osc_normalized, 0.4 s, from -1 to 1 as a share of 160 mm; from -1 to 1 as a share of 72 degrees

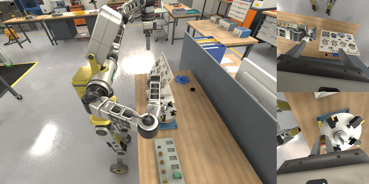R 364 -63 1033, 0 0 -100, 100 9 0, 17. L 329 90 1393, 0 0 -100, 0 100 0, 110. Base. Camera 325 -647 1688, -8 74 -67, 100 4 -7

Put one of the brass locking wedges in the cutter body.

[0.002, -0.003, -0.033, 0.000, 0.000, 0.000, 1.00, 0.000, 0.000, 0.000, 0.000, 0.000, 0.000, -1.00, 0.000, 0.000, 0.000]
